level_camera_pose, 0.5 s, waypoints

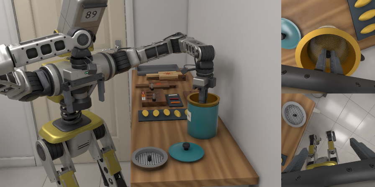R -186 351 839, 0 100 0, -72 0 -70, 110. L 242 466 1075, 0 100 0, 58 0 81, 12. Base. Camera 603, -1 36 93, 100 3 0
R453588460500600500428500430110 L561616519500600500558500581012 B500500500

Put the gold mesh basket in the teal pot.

R454588459500600500428500430110 L561620519500600500558500581025
